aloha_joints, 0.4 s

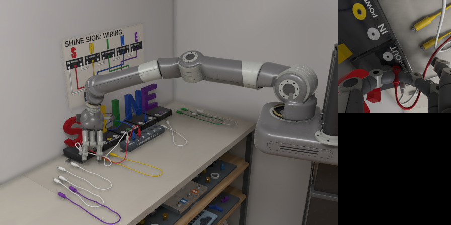R joints 16 86 61 41 136 -73 88, 867 54 46, 20 9 -98, -68 73 -7, 5, tips 0 -12 158, 30 88 179, 0 16 160, -30 87 179. Torso joints 873. Base. Camera 57 1248 804, 31 -86 -40, -94 -34 -1
[0.279, 1.506, 1.070, 0.721, 2.370, -1.270, 1.529, 0.03, 0.000, -0.012, 0.158, 0.030, 0.088, 0.179, 0.000, 0.016, 0.160, -0.030, 0.087, 0.179, 0.873, 0.000, 0.000, 0.000]

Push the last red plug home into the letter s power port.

[0.247, 1.501, 1.052, 0.717, 2.326, -1.283, 1.448, 0.00, 0.000, -0.008, 0.156, 0.030, 0.092, 0.177, 0.000, 0.008, 0.156, -0.030, 0.092, 0.177, 0.873, 0.000, 0.000, 0.000]
